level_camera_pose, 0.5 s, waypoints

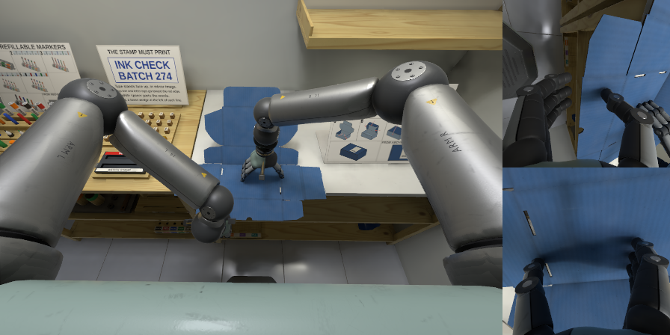R 42 651 420, -1 100 1, -100 -1 4, 126, tips 0 -76 144, 23 74 146, 0 74 147, -23 74 147. L -98 670 255, 1 90 43, 1 -43 90, 44, tips 0 32 144, 23 -30 147, 0 -30 147, -23 -30 146. Base. Head 1 55. Camera 668, 0 82 57, 100 0 0
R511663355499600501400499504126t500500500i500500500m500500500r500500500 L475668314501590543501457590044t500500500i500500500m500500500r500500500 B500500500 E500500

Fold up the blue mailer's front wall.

R511665354499600500400499503118t500505503i500496502m500497501r500498501 L475659323501590543501457590045t500500501
